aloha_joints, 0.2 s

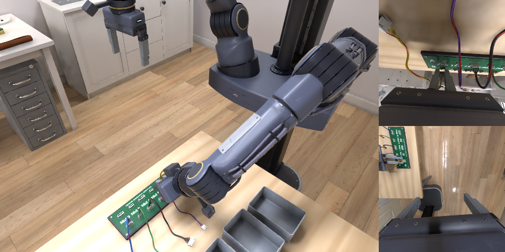R joints 4 19 7 87 -23 77 8, 470 -274 293, 0 0 -100, 0 -100 0, 110. L joints -4 76 3 55 28 57 71, 600 -49 34, -11 -71 -70, 99 -14 0, 12. Torso joints 538. Camera 906 283 634, -59 -46 -66, -62 78 0
[-0.072, 1.330, 0.049, 0.957, 0.490, 0.989, 1.233, 0.11, 0.066, 0.323, 0.120, 1.513, -0.398, 1.343, 0.146, 1.00, 0.538]

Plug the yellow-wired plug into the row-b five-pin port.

[-0.076, 1.370, 0.042, 0.880, 0.470, 1.066, 1.238, 0.07, 0.065, 0.323, 0.120, 1.514, -0.398, 1.343, 0.146, 1.00, 0.538]
